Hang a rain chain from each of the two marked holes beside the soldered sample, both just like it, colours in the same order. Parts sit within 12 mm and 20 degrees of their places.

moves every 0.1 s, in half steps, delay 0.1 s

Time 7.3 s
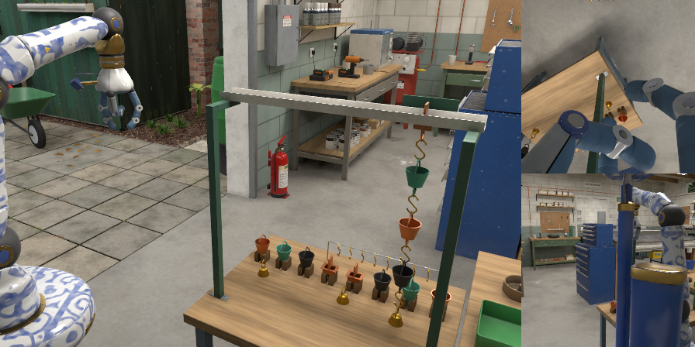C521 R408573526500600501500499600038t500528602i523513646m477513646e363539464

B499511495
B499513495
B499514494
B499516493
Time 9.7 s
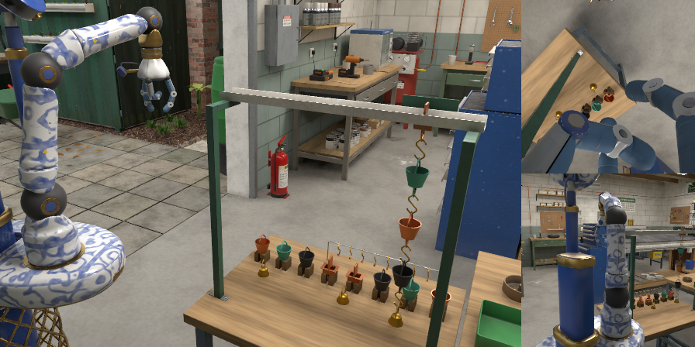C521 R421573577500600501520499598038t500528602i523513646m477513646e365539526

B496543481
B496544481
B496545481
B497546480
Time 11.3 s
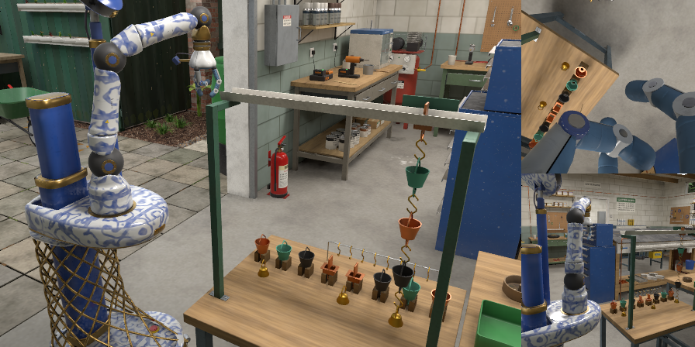C521 R451573635500600501543499590038t500528602i523513646m477513646e384539599

B497551478
B497551478
B496551477
B496551477
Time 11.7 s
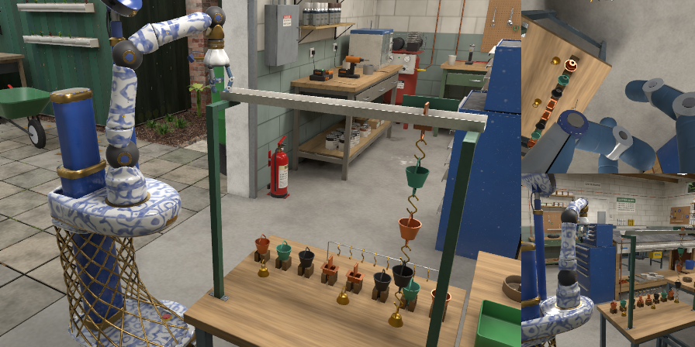C521 R462573650500600501549499587038t500528602i523513646m477513646e392539618

B496551478
B496551478
B497550478
B497550478
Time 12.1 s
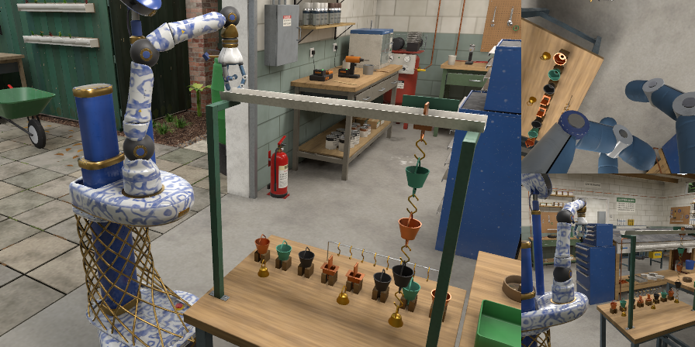C521 R473573663500600501555499584038t500528602i523513646m477513646e402539636

B496550479
B496550479
B496549479
B497549478
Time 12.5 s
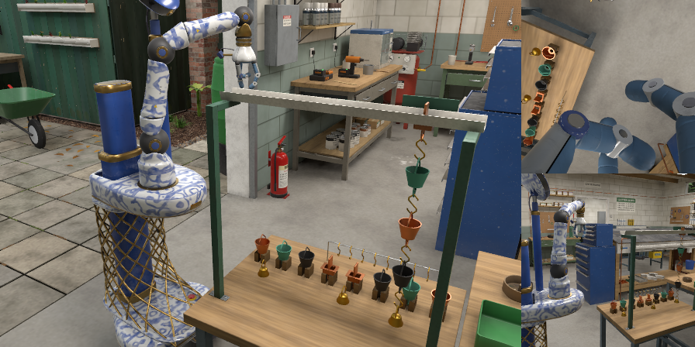C521 R485573676501600501560499580038t500528602i523513646m477513646e412539654

B497548479
B496547479
B496547480
B496547480
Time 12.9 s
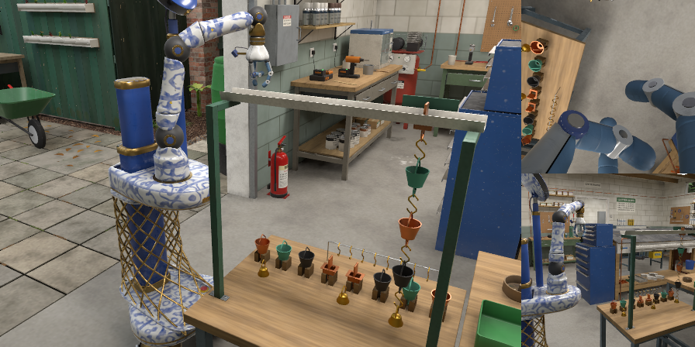C521 R498573687500600500565499576038t500528602i523513646m477513646e424539670

B497546480
B497545480
B497544481
B496543482
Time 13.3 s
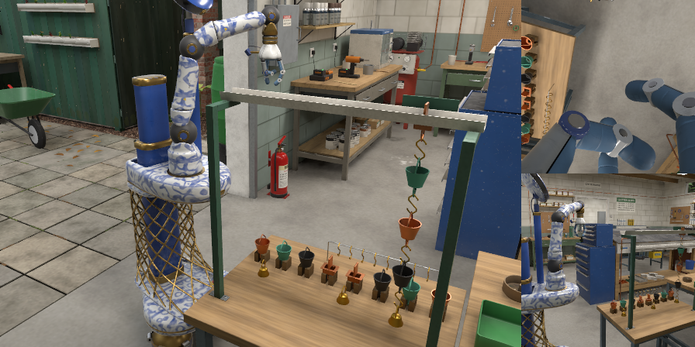C521 R510573697501600500570499572038t500528602i523513646m477513646e435539684

B496542482
B497541482
B497540482
B497539483
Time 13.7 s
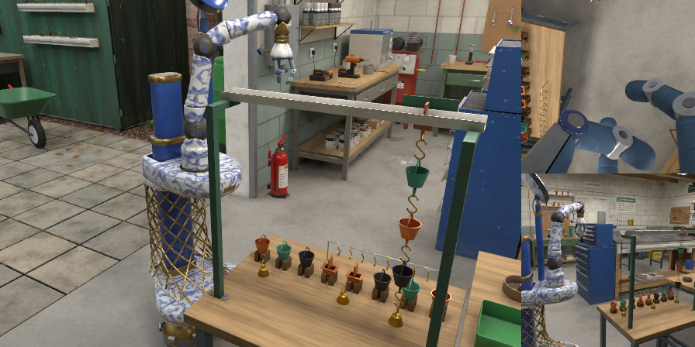C521 R522573706501600500573499568038t500528602i523513646m477513646e447539697

B497538484
B497536484
B497535484
B498534485
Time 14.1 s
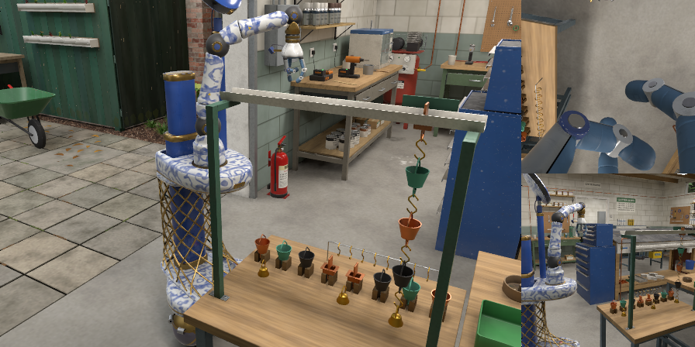C521 R534573713501600500577499564038t500528602i523513646m477513646e458539708

B498534486
B497532487
B497531487
B498529487
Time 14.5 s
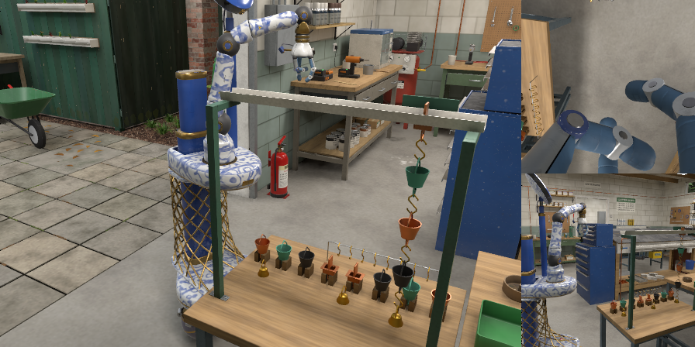C521 R544573718501600500579499561038t500528602i523513646m477513646e468539717

B498528488
B498526489
B498524489
B498523489
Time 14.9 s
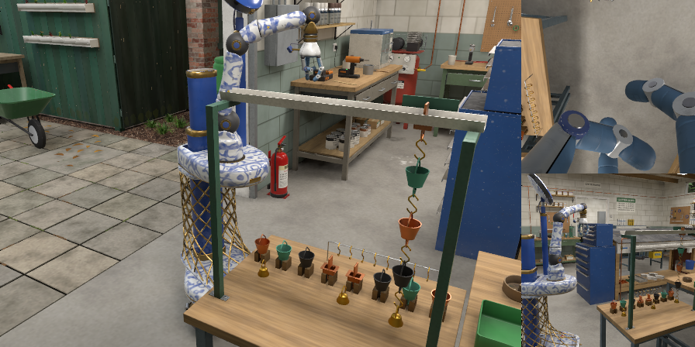C521 R553573723501600500582499558038t500528602i523513646m477513646e476539724

B498522490
B498521491
B498519492
B499517493
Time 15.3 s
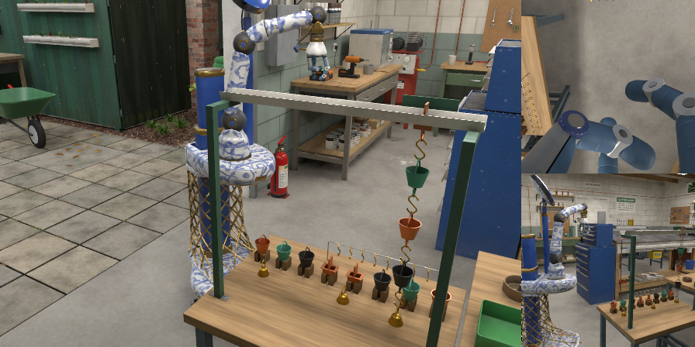C521 R559573726501600500583499555038t500528602i523513646m477513646e483539730

B499515494
B499514494
B499513494
B499511495
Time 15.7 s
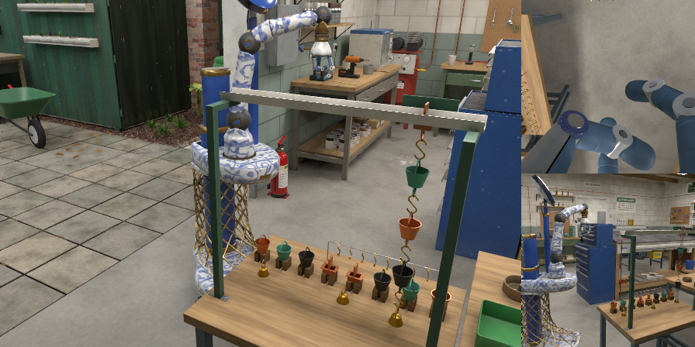C521 R564573728501600500584499554038t500528602i523513646m477513646e489539733

B499509496
B499507497
B499506498
B500504498
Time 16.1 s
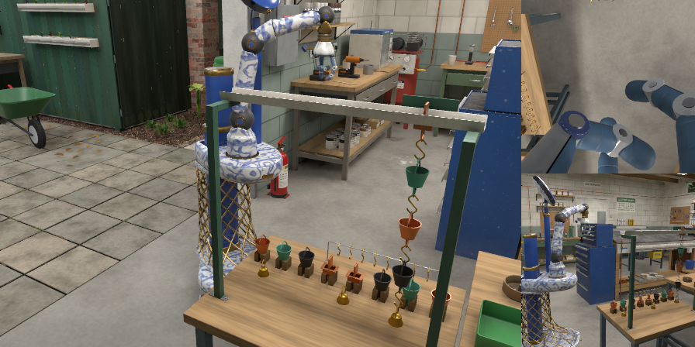C521 R567573730501600500585499552038t500528602i523513646m477513646e492539736

B500503499
hold
hold
hold
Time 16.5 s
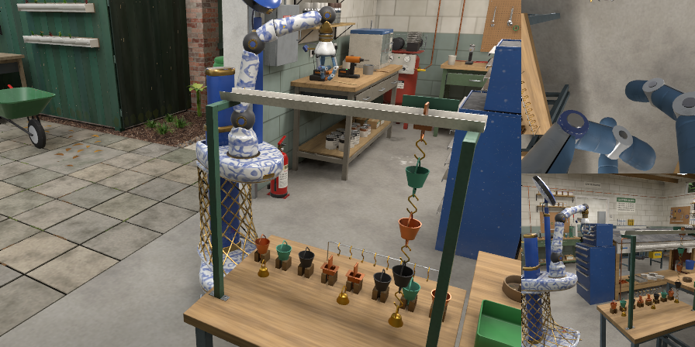C521 R569573730501600500585499552038t500528602i523513646m477513646e493539737

hold
hold
hold
B501503497
B503509491
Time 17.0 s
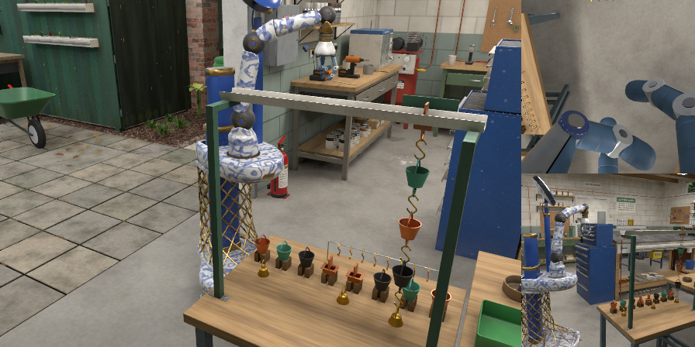C521 R569573730501600500585499552038t500528602i523513646m477513646e493539736

B506515485
B508520480
B510525474
B511530469
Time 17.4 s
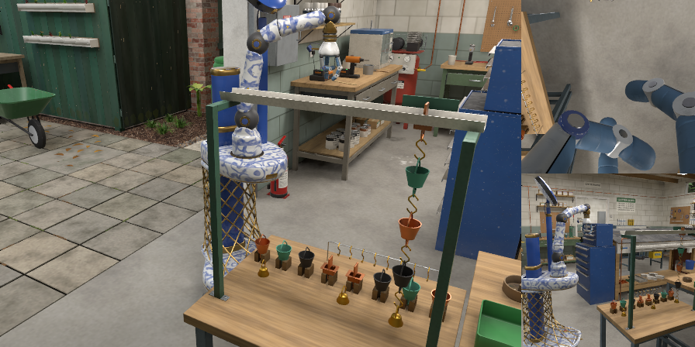C521 R574573727501600500587499549038t500528602i523513646m477513646e498539737

B514536464
B516540459
B518544454
B519548450
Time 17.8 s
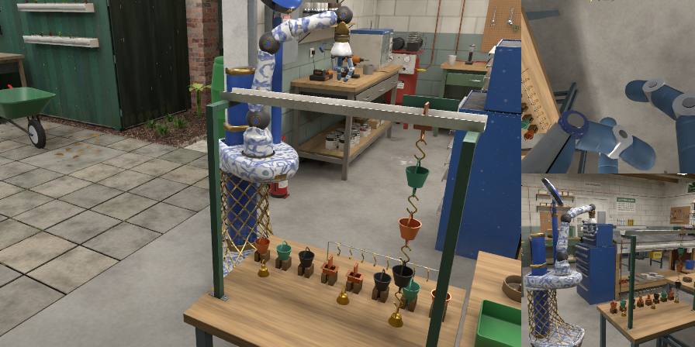C521 R586573719501600500592499539038t500528602i523513646m477513646e512539737

B521551447
B523555444
B524557441
B525559439
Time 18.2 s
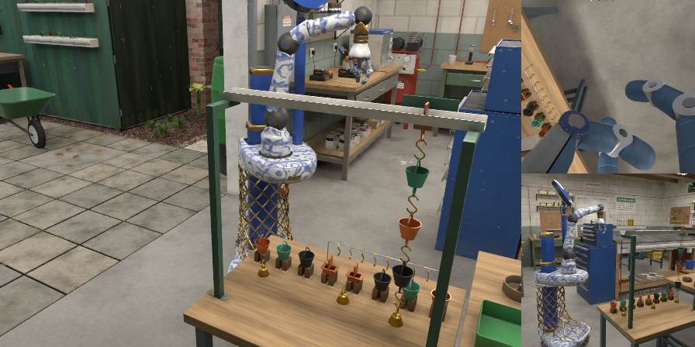C521 R603573705501600500597499524038t500528602i523513646m477513646e533539733

B525560438
B526562436
B526562436
B527563435
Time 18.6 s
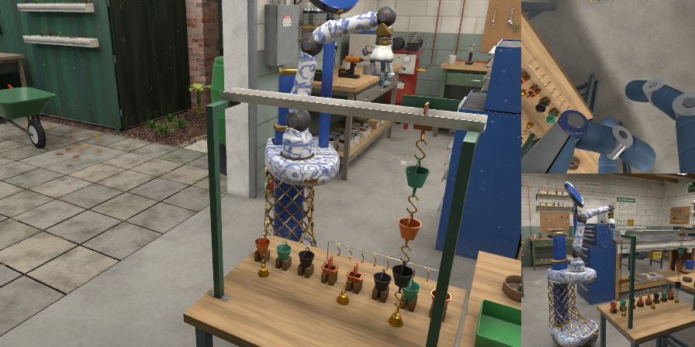C521 R621573684501600500600499506038t500528602i523513646m477513646e557539725

B527562435
B526562436
B525560438
B524557441
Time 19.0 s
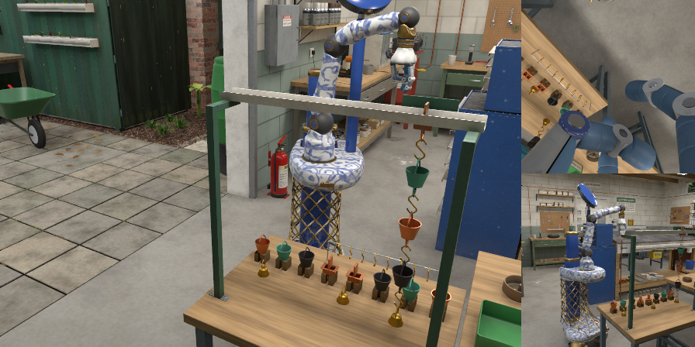C521 R634573659501600500599499486038t500528602i523513646m477513646e580539712

B523555443
B522553446
B520550449
B519546453
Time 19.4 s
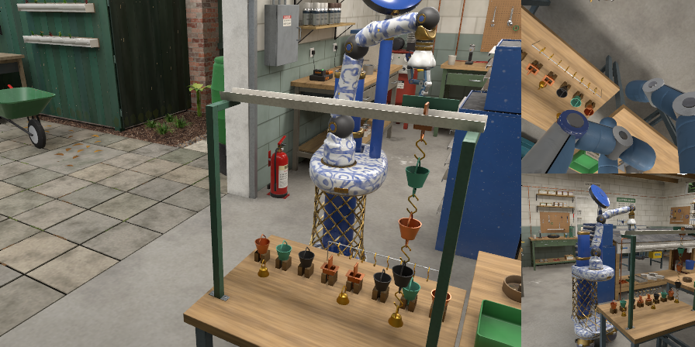C521 R642573636501600500595499469038t500528602i523513646m477513646e597539697

B517541457
B515537462
B512532467
B510527472
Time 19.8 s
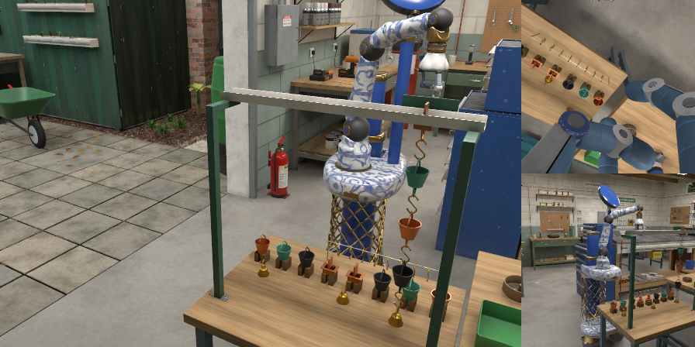C521 R645573617501600500590499457038t500528602i523513646m477513646e609539684

B509523477
B507517483
B504511489
B501505494
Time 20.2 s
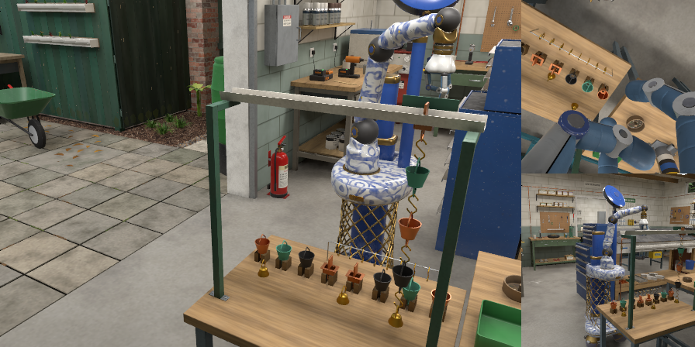C521 R646573606501600500587499451038t500528602i523513646m477513646e614539676

hold
hold
hold
hold
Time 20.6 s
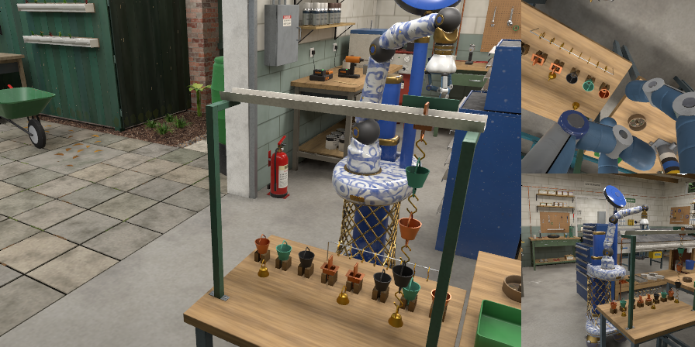C521 R645573606501600500586499450038t500528602i523513646m477513646e615539675

hold
R487522494496506499500
R473548489491512498500
R458568486489518496500
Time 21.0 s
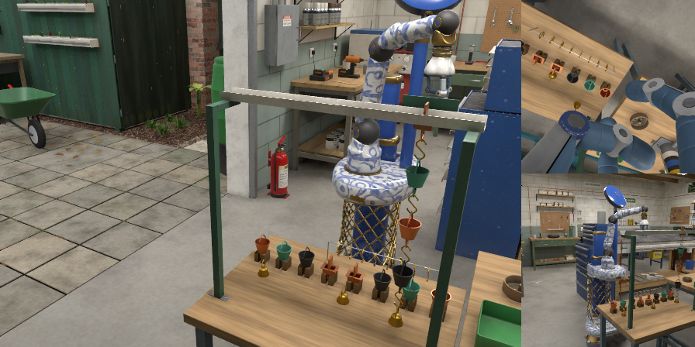C521 R644577604501600498585498447038t500528602i523513646m477513646e614539676

R452580483485522497500
R449586479483524497500
R449588479483524497500
R449590479485524497500
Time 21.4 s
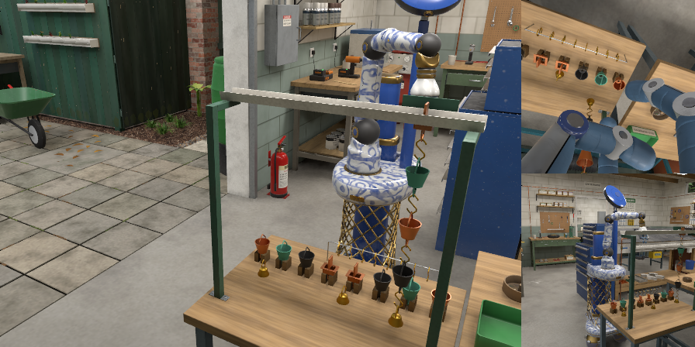C521 R634594600503599487575490435038t500528602i523513646m477513646e610538685

R449590479483524497500
R449590479483524497500
R449588479483524495500
R449590479483524495500
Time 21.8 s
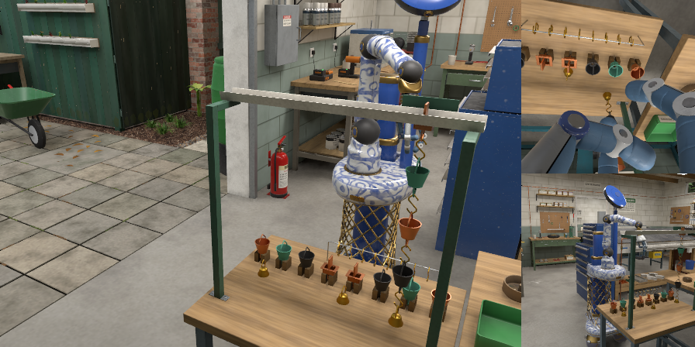C521 R623614595502597476562480424038t500528602i523513646m477513646e609538689

R447590480483524497500
R449590479483524497500
R451590479483524497500
R451588479483524497500
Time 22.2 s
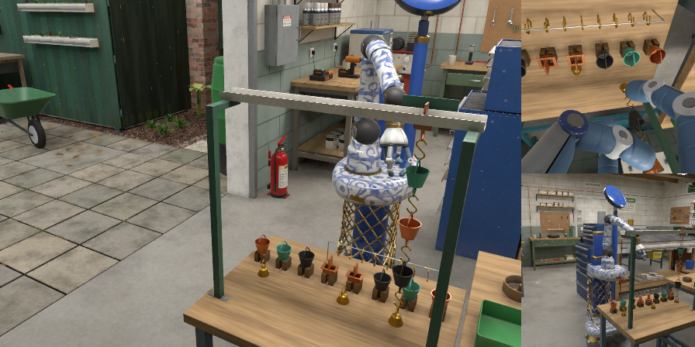C521 R612634590500593464546468417038t500528602i523513646m477513646e609538686

R453584479485524497500
R460568483487518498500
R473546489491512498500
R487522494496508499500
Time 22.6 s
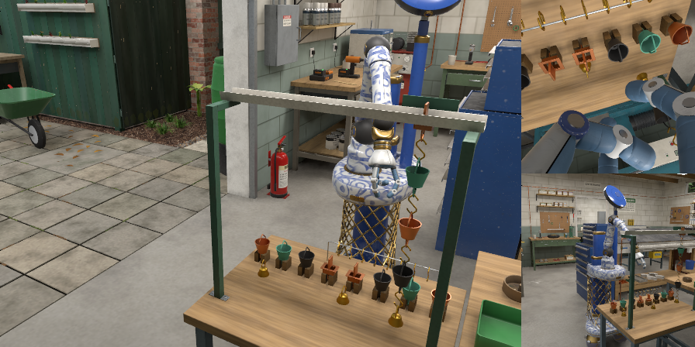C521 R603650586496590456533460415038t500528602i523513646m477513646e610539675

R495508497
R500502500498500500500
hold
hold
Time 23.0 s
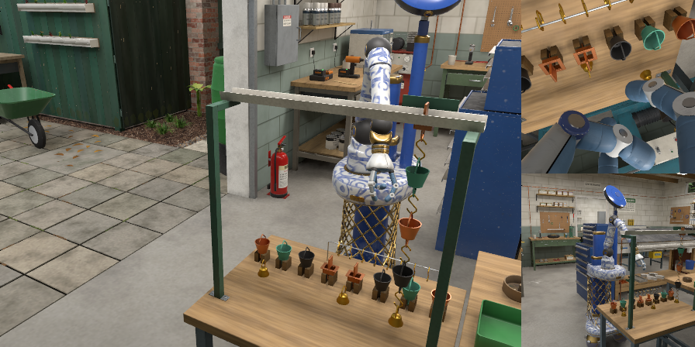C521 R602652585495589454530458415038t500528602i523513646m477513646e610540672

R500498500
R500490500e502490500
R500474500e502474500
R500458498e500462500
R498448500e499456506
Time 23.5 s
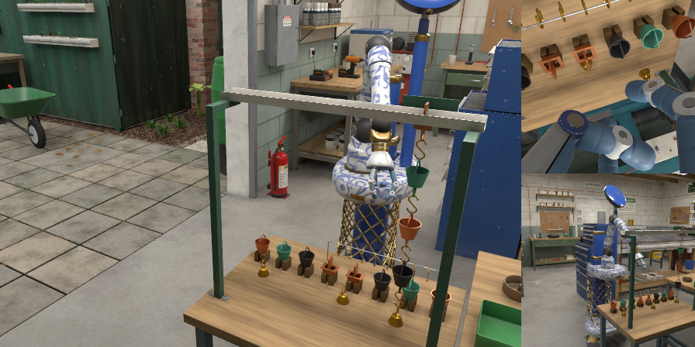C521 R602649585495589454531458415038t500528602i523513646m477513646e610537672

R500446500e500456508
R500454500e500458502
R500462500e500460498
R500464500e499460496
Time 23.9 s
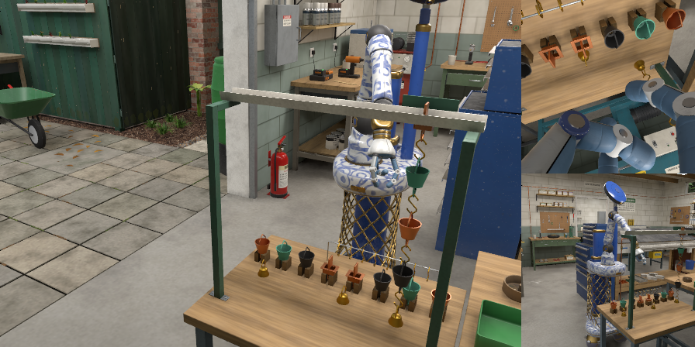C521 R602638585495589454530458415038t500528602i523513646m477513646e610528674

R498472500e502462489
R500486500e502476489
hold
hold
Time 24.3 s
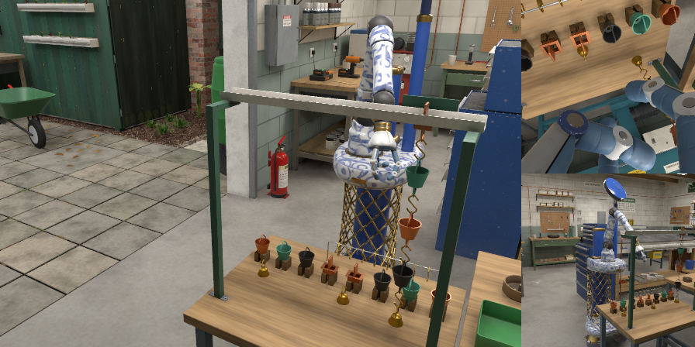C521 R602632585495589454530458415038t500528602i523513646m477513646e610520672

hold
hold
R495514495498508500500
R488532488494518499500
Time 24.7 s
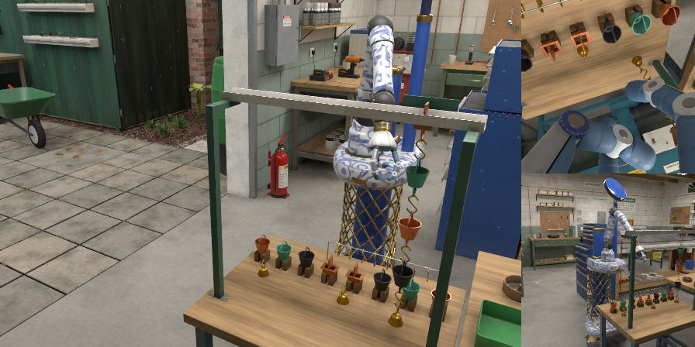C521 R602633585495589454530458415038t500528602i523513646m477513646e610520672

R482548481490526500500
R479558478489532498500
R479560476487534498500
R475562476486536501500
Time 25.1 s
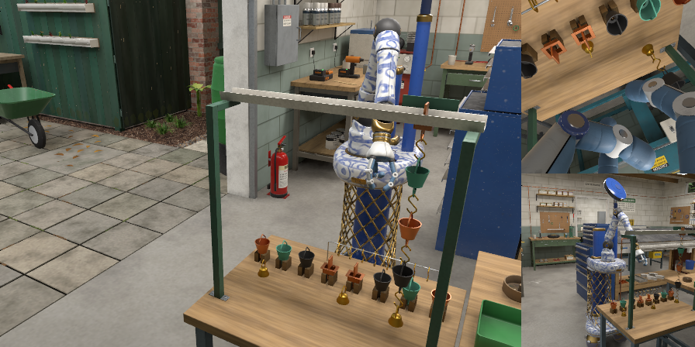C521 R598642582488586451514453413038t500528602i523513646m477513646e615524660

R473562479486534501500
R470564481485534499500
R463568487483534497500
R458572494481532498500
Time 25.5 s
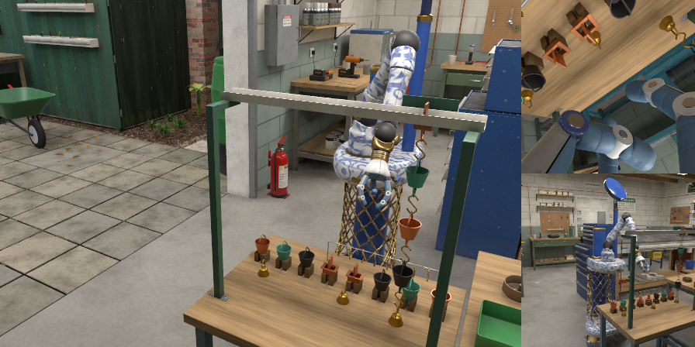C521 R592656577476582448492445417038t500528602i523513646m477513646e627534643

R449576508477528498500
R437576520475524497500
R431576532475518497500e467594413
R434576535475512497500
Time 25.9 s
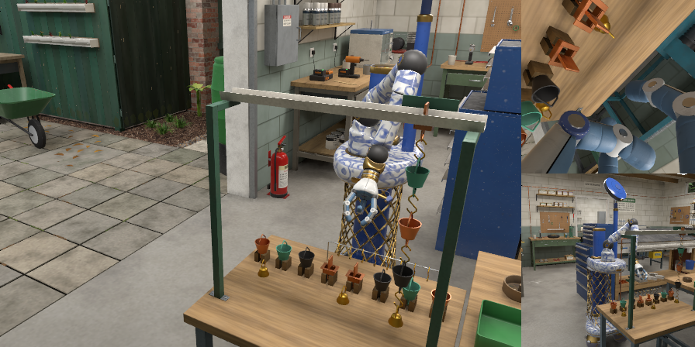C521 R581671577465574442474433431038t500528602i523513646m477513646e627549625

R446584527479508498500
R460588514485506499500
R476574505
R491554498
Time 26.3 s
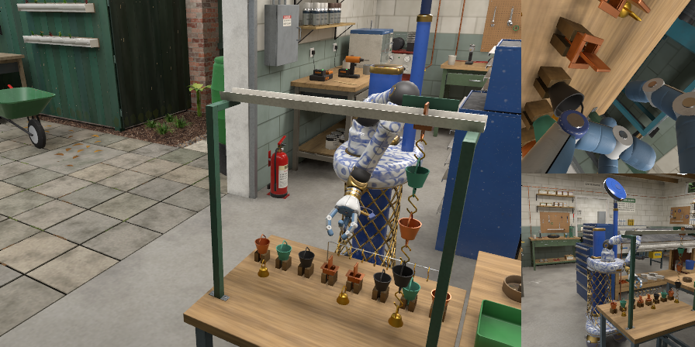C521 R569689582462565434468424444038t500528602i523513646m477513646e619573609

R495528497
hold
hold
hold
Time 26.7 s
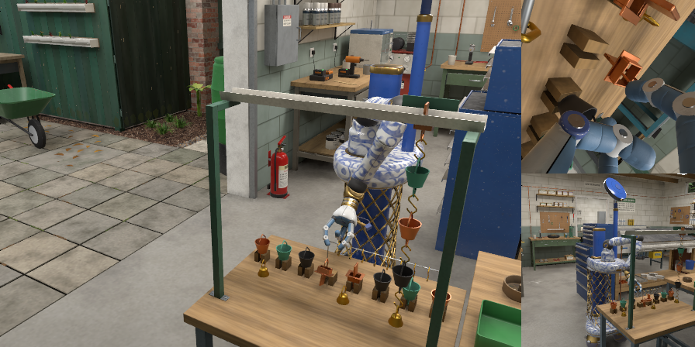C521 R567696582462564434468424444038t500528602i523513646m477513646e617581606

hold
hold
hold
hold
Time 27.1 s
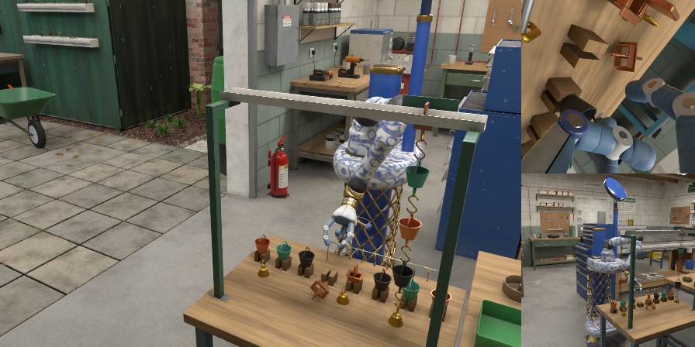C521 R567696582462565434468424444038t500528602i523513646m477513646e617581606

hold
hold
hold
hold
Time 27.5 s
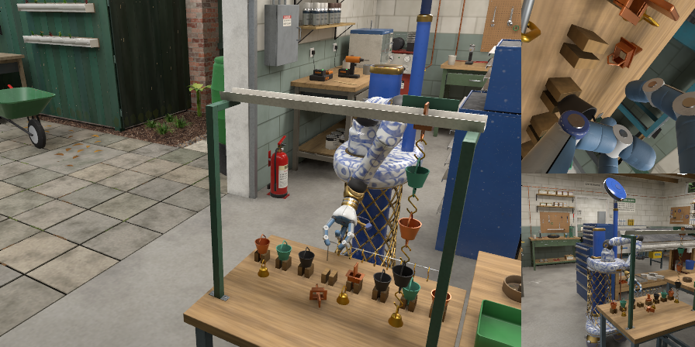C521 R567696582462565434468424444038t500528602i523513646m477513646e617581606

R507496472507498497500
R513494440517496493500
R516492415527492491500
R515490401532488488500
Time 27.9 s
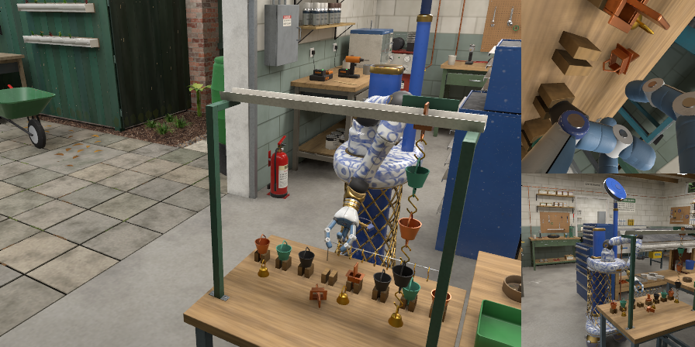C521 R569696575464569437467428439038t500528602i523513646m477513646e617576607

R510492396534486487500
R500500406534484487500
R485508421532480488500
R467516435531478490500
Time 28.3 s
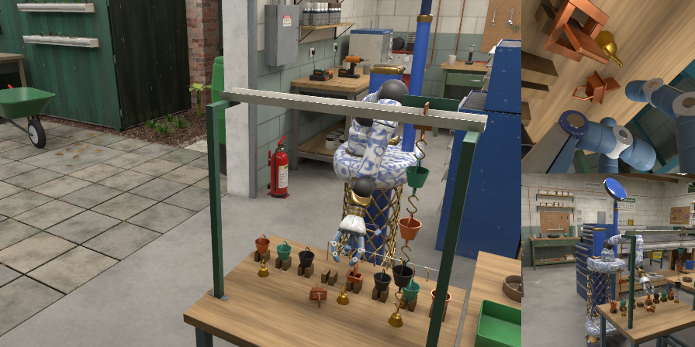C521 R572696554477585453469448421038t500528602i523513646m477513646e607569610

R450526453527474491500
R439534467524472489500
R431538479520470490500
R428540486518470490500
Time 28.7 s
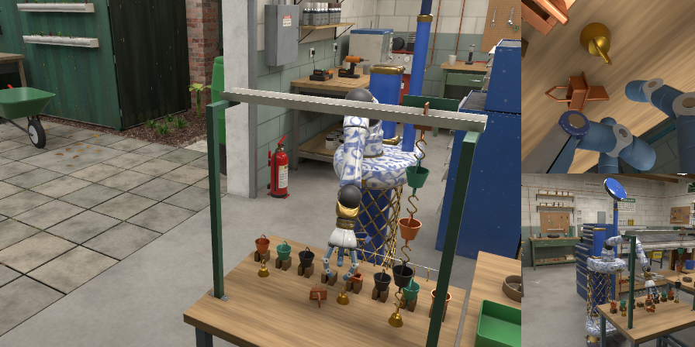C521 R563701543489594469482467407038t500528602i523513646m477513646e579579613

R441534491515476491500
R458524496509484494500
R481512498504490497500
R494504499
